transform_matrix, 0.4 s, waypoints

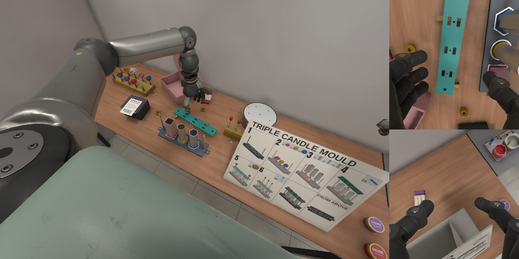R 602 -378 1133, 48 -33 -81, -49 -87 6, 52, tips 0 -36 145, 23 103 129, 0 34 146, -23 103 129. L 585 295 949, 1 -8 -100, -100 8 -2, 71, tips 0 47 145, 23 -42 146, 0 -41 147, -23 -42 146. Base. Head 29 56. Camera 118 34 1533, 49 27 -83, 48 -88 0
right matrix: 0.722 -0.495 0.484 0.602 -0.371 -0.867 -0.333 -0.378 0.584 0.061 -0.809 1.133; gripper: 0.052; thumb: 0.000 -0.036 0.145; index: 0.023 0.103 0.129; middle: 0.000 0.034 0.146; ring: -0.023 0.103 0.129
left matrix: -0.077 -0.997 0.009 0.585 -0.994 0.076 -0.082 0.295 0.081 -0.015 -0.997 0.949; gripper: 0.071; thumb: 0.000 0.047 0.145; index: 0.023 -0.042 0.146; middle: 0.000 -0.041 0.147; ring: -0.023 -0.042 0.146
base: 0.000 0.000 0.000
head: 0.501 0.980

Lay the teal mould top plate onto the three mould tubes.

right matrix: 0.722 -0.495 0.484 0.602 -0.371 -0.867 -0.333 -0.378 0.584 0.060 -0.809 1.133; gripper: 0.053; index: 0.023 0.102 0.129; ring: -0.023 0.102 0.129
left matrix: -0.117 -0.993 -0.002 0.599 -0.993 0.117 -0.010 0.295 0.011 0.001 -1.000 0.862; gripper: 0.068; thumb: 0.000 0.044 0.145; index: 0.023 -0.043 0.146; middle: 0.000 -0.042 0.147; ring: -0.023 -0.043 0.146
head: 0.500 0.980
